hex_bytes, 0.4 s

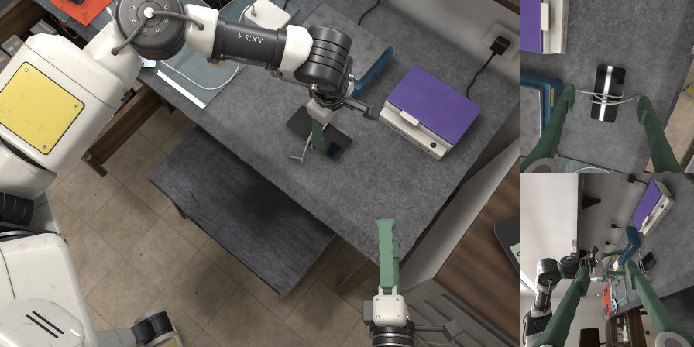R 208 844 186, 9 19 98, 32 93 -21, 60. L 146 1007 487, 16 99 7, -63 15 -76, 103. Camera 1416, -2 94 34, 100 2 0

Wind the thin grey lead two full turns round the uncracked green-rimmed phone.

done
